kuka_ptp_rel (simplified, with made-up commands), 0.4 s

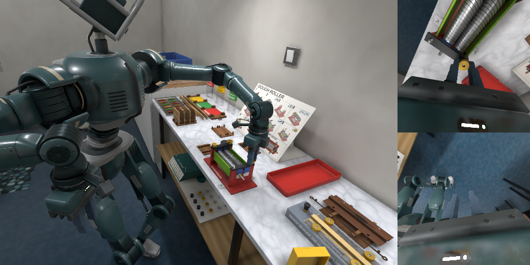R joints 101 96 -100 139 -90 91 28, 269 -346 174, 0 1 -100, 26 -96 -1, 25. L joints 90 29 -101 75 -87 79 30, 551 163 116, 0 0 -100, 28 96 0, 22. Torso joints 406. Base. Camera 623 -551 597, -34 81 -48, 91 41 4

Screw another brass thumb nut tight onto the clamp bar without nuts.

R: PTP_REL {A1 0.00, A2 0.05, A3 -0.01, A4 0.01, A5 -0.01, A6 -0.01, A7 -0.04}
L: PTP_REL {A1 -0.64, A2 0.07, A3 1.08, A4 0.30, A5 -1.31, A6 0.68, A7 -47.76}
L: GRIP(0.1)
